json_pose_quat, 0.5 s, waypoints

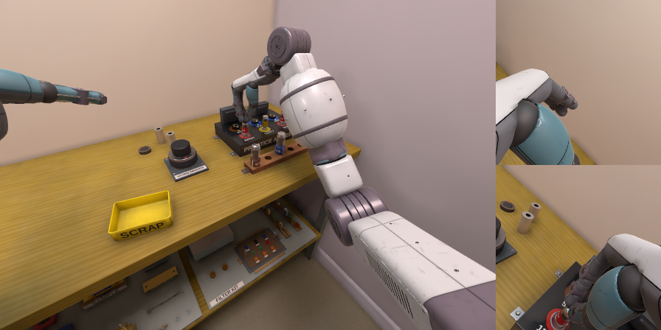R 890 -174 126, 5 3 -100, 83 56 6, 0, tips 21 50 153, 33 64 154, 9 63 154. L 690 210 298, 85 -40 -34, -44 -90 -5, 119, tips 21 13 152, 30 -130 154, 6 -130 154. Base. Head -14 38. Camera 263 -22 415, 77 -20 -61, -25 -97 0
{"right": {"position": [0.890, -0.174, 0.126], "rotation": [0.013, 0.471, 0.882, 0.025], "gripper": 0.000, "thumb": [0.021, 0.050, 0.153], "index": [0.033, 0.064, 0.154], "middle": [0.009, 0.063, 0.154]}, "left": {"position": [0.690, 0.210, 0.298], "rotation": [0.110, 0.795, -0.196, 0.563], "gripper": 0.119, "thumb": [0.021, 0.013, 0.152], "index": [0.030, -0.130, 0.154], "middle": [0.006, -0.130, 0.154]}, "base": [0.000, 0.000, 0.000], "head": [-0.252, 0.660]}

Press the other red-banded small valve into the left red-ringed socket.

{"right": {"position": [0.891, -0.175, 0.109], "thumb": [0.022, 0.061, 0.150], "index": [0.032, 0.058, 0.153], "middle": [0.008, 0.058, 0.152]}}
